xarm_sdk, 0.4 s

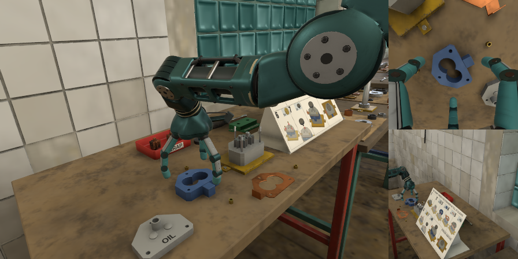R 540 73 57, 0 0 -100, -60 80 0, 125, tips 0 -71 153, 61 35 152, -61 35 153. Base. Camera 100 351 346, 79 -51 -34, -56 -82 -8
arm.set_servo_cartesian([540.2, 72.9, 57.4, -179.8, -0.1, -143.1])
arm.set_gripper_position(718)
arm.move_thumb(0.0, -70.8, 152.8)
arm.move_index(61.2, 35.3, 152.5)
arm.move_middle(-61.2, 35.3, 152.6)
base.move(0.0, 0.0, 0.0)

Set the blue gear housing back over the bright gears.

arm.set_servo_cartesian([540.0, 72.9, 54.0, -179.8, -0.1, -143.1])
arm.set_gripper_position(721)
arm.move_thumb(0.0, -71.1, 152.6)
arm.move_index(61.4, 35.8, 152.4)
arm.move_middle(-61.4, 35.8, 152.5)
base.move(0.1, 0.0, 0.0)
